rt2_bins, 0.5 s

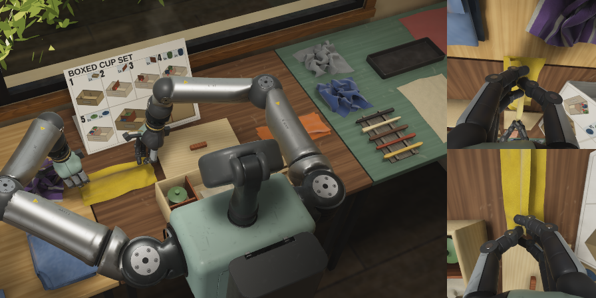R 561 71 87, -2 25 -97, 100 7 0, 0, tips 0 -5 144, 23 -3 145, 0 11 150, -23 -3 145. L 561 291 89, 1 -20 -98, 100 2 1, 0, tips 0 5 145, 23 4 145, 0 -9 149, -23 -1 142. Base. Camera -525 382 1554, 55 -30 -78, -42 -91 5

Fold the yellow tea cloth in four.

0 106 127 148 135 129 131 255 128 128 128 128 128 128 128 128 128 128 128 128 106 127 149 126 127 126 255 128 128 128 128 128 128 128 128 128 128 128 128 128 128 128
